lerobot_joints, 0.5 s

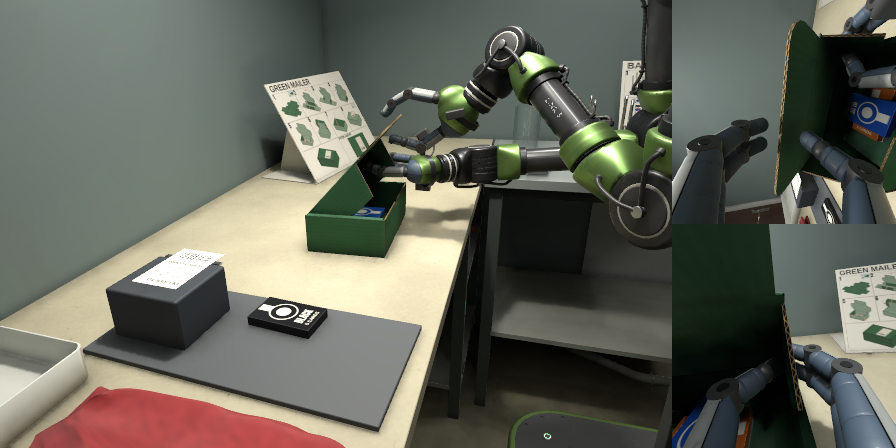R joints -8 -16 101 98 -30 -9, 578 -123 114, 100 -4 1, -4 -100 0, 0, tips 0 -4 142, 12 10 145, -12 11 145. L joints -48 -1 128 -28 -99 39, 502 -15 225, 97 3 -22, -22 -1 -98, 34, tips 0 26 145, 12 -25 146, -12 -25 146. Torso joints 605. Base. Camera 294 880 393, 32 -87 -37, -94 -33 -4
{"right_j1.pos": -7.7, "right_j2.pos": -15.6, "right_j3.pos": 101.5, "right_j4.pos": 97.7, "right_j5.pos": -30.3, "right_j6.pos": -9.1, "right_grip.pos": 0, "right_thumb_x.pos": 0.0, "right_thumb_y.pos": -4.4, "right_thumb_z.pos": 141.9, "right_index_x.pos": 11.5, "right_index_y.pos": 10.2, "right_index_z.pos": 145.3, "right_middle_x.pos": -11.5, "right_middle_y.pos": 11.2, "right_middle_z.pos": 145.3, "left_j1.pos": -48.0, "left_j2.pos": -1.4, "left_j3.pos": 127.7, "left_j4.pos": -28.1, "left_j5.pos": -99.0, "left_j6.pos": 38.6, "left_grip.pos": 27, "left_thumb_x.pos": 0.0, "left_thumb_y.pos": 26.3, "left_thumb_z.pos": 145.3, "left_index_x.pos": 11.5, "left_index_y.pos": -25.2, "left_index_z.pos": 146.4, "left_middle_x.pos": -11.5, "left_middle_y.pos": -25.3, "left_middle_z.pos": 146.5, "t1.pos": 604.9, "forward.pos": 0.0, "left.pos": 0.0, "turn_left.pos": 0.0}

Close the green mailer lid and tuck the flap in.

{"right_j1.pos": -7.8, "right_j2.pos": -15.5, "right_j3.pos": 101.3, "right_j4.pos": 97.9, "right_j5.pos": -30.3, "right_j6.pos": -9.3, "right_grip.pos": 0, "right_thumb_x.pos": 0.0, "right_thumb_y.pos": 2.7, "right_thumb_z.pos": 138.7, "right_index_x.pos": 11.5, "right_index_y.pos": -4.8, "right_index_z.pos": 138.3, "right_middle_x.pos": -11.5, "right_middle_y.pos": 5.7, "right_middle_z.pos": 143.5, "left_j1.pos": -46.9, "left_j2.pos": -2.3, "left_j3.pos": 126.0, "left_j4.pos": -27.8, "left_j5.pos": -95.5, "left_j6.pos": 39.1, "left_grip.pos": 13, "left_thumb_x.pos": 0.0, "left_thumb_y.pos": 16.6, "left_thumb_z.pos": 145.3, "left_index_x.pos": 11.5, "left_index_y.pos": -16.7, "left_index_z.pos": 146.4, "left_middle_x.pos": -11.5, "left_middle_y.pos": -15.8, "left_middle_z.pos": 146.5, "t1.pos": 604.8, "forward.pos": 0.0, "left.pos": 0.0, "turn_left.pos": 0.0}
